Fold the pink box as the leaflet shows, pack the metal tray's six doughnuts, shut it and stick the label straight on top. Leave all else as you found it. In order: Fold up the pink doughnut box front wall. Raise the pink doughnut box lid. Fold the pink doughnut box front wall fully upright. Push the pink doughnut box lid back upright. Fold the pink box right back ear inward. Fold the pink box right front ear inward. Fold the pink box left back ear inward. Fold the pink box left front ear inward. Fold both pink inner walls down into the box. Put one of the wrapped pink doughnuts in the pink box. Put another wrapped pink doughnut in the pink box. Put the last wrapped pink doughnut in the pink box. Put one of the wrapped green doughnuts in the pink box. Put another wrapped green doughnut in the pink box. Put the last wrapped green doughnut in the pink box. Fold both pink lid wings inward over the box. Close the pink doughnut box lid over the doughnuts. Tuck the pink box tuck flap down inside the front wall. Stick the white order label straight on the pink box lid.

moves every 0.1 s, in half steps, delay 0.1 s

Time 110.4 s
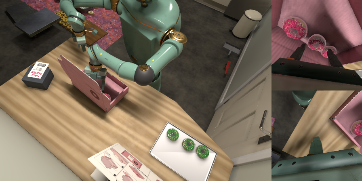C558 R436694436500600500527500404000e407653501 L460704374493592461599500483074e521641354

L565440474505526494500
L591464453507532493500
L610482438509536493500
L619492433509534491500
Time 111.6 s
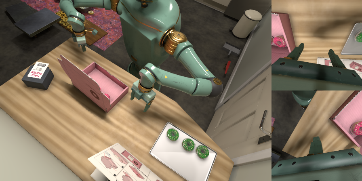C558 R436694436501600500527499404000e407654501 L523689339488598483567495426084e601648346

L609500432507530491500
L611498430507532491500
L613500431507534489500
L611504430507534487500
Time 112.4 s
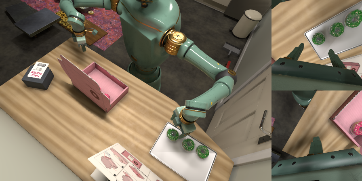C558 R436694436500600500527500404000e407653501 L568693311498600500522500402084e621649360

hold
L502500500
hold
hold
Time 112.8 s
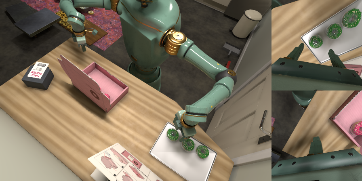C558 R436694436500600500527500404000e407653501 L569695310500600500520500402084e621649360

L498524504
L495550506
L495566506
L498570504e502510500
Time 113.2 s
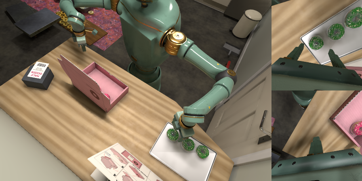C558 R436694436500600500527500404000e407653501 L568703310500600500520500402084e621650360

L500564502e500510498
L500550500e498504496
L500528502e500500498
Le500500498
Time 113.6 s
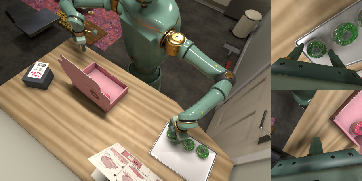C558 R436694436500600500527500404000e407654501 L568715311500600500520500402084e621651360

hold
hold
L502498500500500500497
hold
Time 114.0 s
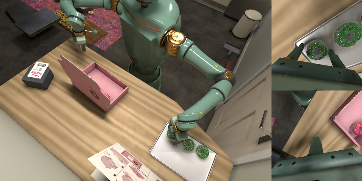C558 R436694436500600500527500404000e407654501 L568716311500600500520500402084e621651360

L500498500500500500497
hold
L500500502500500500497
hold
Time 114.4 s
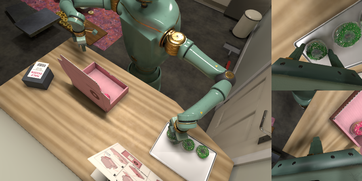C558 R436694436500600500527500404000e407654501 L568716311500600500520500402078e621651360

L502500500500500500497
hold
L500498500500500500497
L500498502
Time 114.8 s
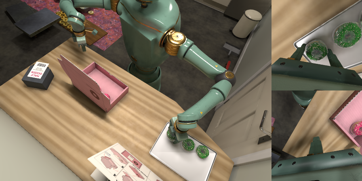C558 R436694436500600500527500404000e407654501 L568716311500600500520500402072e621651360

L500498502500500500497
hold
L500500500500500500497
hold
hold
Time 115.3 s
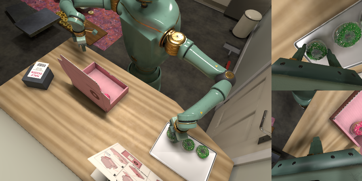C558 R436694436500600500527500404000e407654501 L568716311500600500520500402066e621651360

L502500500500500500497
hold
hold
L500500502500500500497
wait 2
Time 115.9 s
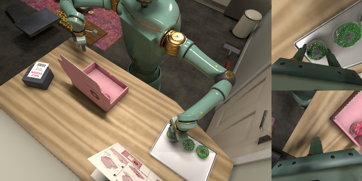C558 R436694436500600500527500404000e407654501 L568716311500600500520500402063e621651360

L500500500500500500497
hold
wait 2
L500466500500500500497
L498434502
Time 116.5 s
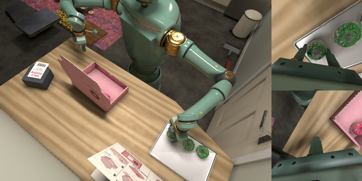C558 R436694436500600500527500404000e407654501 L568715311500600501520500402061e621651360

L479430508500490500500
L456440516500478500500
L427458527500470500497
L404474537500464500500
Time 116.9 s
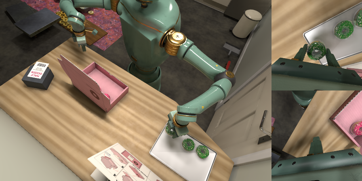C558 R436694436500600500527500404000e407654501 L561701313500600500531500405060e619650358

L393484546500462500500e444498456
L390486552502462500500e438490456
L392484556502462502500
L394484560500462502497
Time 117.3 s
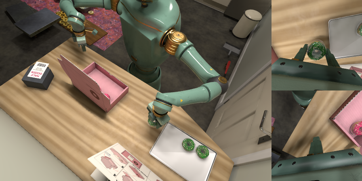C558 R436694436500600500527500404000e407653501 L537697324500600499557499418059e607650349

L397484568502460500500
L398482574502458500500
L400480581502456502500
L401480585500454502500
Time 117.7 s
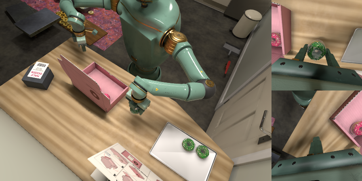C558 R436694436500600500527500404000e407653501 L514694339500600499579499439058e589646342

L407480593502452500500
L414480600502450502497
L423486605502448502500
L438496604502446502500
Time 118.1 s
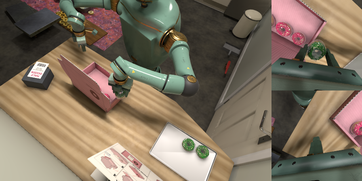C558 R436694436500600500527500404000e407653501 L494690360500600499596499473057e566638339

L459528588502448500500
L480562564502456500500
L495580532502474502500
L504580504
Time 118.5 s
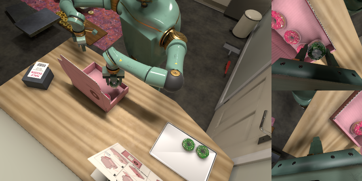C558 R436694436500600500527500404000e407653501 L487699377501600499600499508057e550634342

L507570495
L507556495
L504540498
L502528500
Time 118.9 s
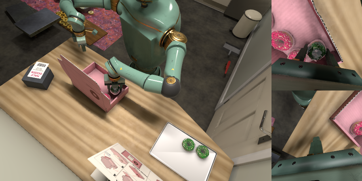C558 R436694436500600500527500404000e407653501 L488713376500600500600500509057e549644341

L502514500
L502504500
hold
hold
L500498500500498500517
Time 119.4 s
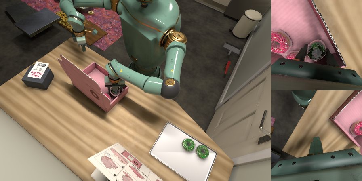C558 R436694436500600500527500404000e407653501 L488716376500600500600500509057e549646341

hold
L502500502500500500500
L502500502
L500482500
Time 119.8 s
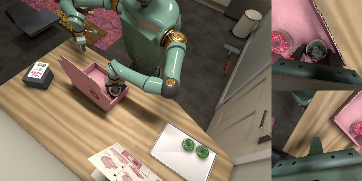C558 R436694436500600500527500404000e407654501 L488716376500600500600500510074e549646341

L498452500
L496430504
L493418507
L513424493500510502510e526464501
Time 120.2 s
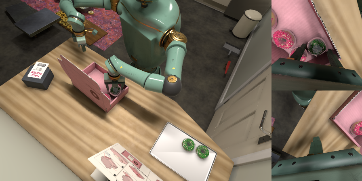C558 R436694436500600500527500404000e407653501 L487707376500600500600500510074e549640341

L551444467497528508500e577492489
L586466444495538510500e622514486
L607484428495540506500
L614494421498540504500
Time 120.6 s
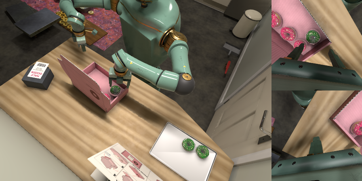C558 R436694436501600500527500404000e407654501 L497694370495600499600505492084e565637340

L616498421498540502500
L616498419496538500500
L614498421496538500500
L610498422498536498500
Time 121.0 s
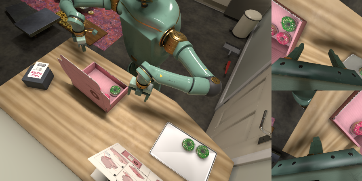C558 R436694436501600500527499404000e407654501 L522693352491600499592508463084e598645345

L606496420496536498500
L606496420496536498500
L606496418496538498500
L606496418496540498500e539514536
